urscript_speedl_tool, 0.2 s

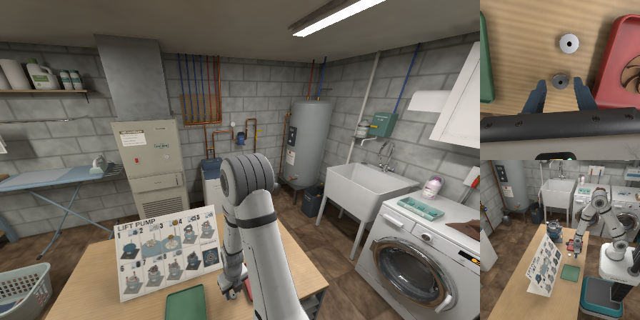R -27 747 389, 0 100 0, 85 0 52, 42. Base. Camera 780, 0 39 92, 100 0 0

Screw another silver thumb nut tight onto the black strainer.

speedl(in_tool([0.002, 0.000, 0.073, 0.00, 0.00, 0.00]), a=5)
rq_move(159)
set_base([0.000, 0.000, 0.00])
